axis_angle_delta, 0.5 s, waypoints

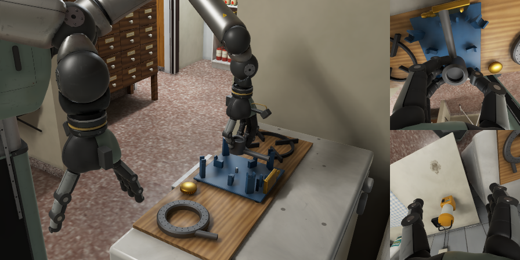R 563 18 1117, 0 0 -100, 0 100 0, 126, tips 0 -75 145, 23 74 147, 0 74 147, -23 74 147. L 406 571 992, 0 1 -100, 4 -100 -1, 41, tips 0 30 144, 23 -16 145, 0 -28 147, -23 -20 146. Base. Camera 1086 -236 1542, -66 61 -44, 67 74 2

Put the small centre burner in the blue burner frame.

right position: 0.0 0.0 0.0; rotation: 0.65 -0.76 -0.05 0.1
left position: -0.4 1.4 -5.2; rotation: 0.87 -0.39 -0.32 0.4; gripper: 2.7; thumb: 0.0 -2.1 -0.7; index: 0.0 0.6 -0.2; middle: 0.0 2.1 -0.6; ring: 0.0 1.0 -0.3
base: -0.1 0.0 0.0
